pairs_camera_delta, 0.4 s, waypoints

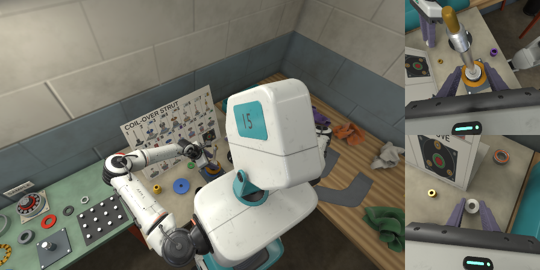R 166 11 1324, -48 23 84, 57 -65 50, 38. L 60 142 1092, 52 34 78, 34 75 -56, 62. Base. Camera 1856, 2 -61 -80

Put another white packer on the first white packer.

R: position x=-1 y=-17 z=-32 grip=-8 | L: position x=-27 y=-16 z=-38 rotation rx=-0.5 ry=+0.2 rz=+0.5 | base forward=-1 left=+0 turn_left=+0.0
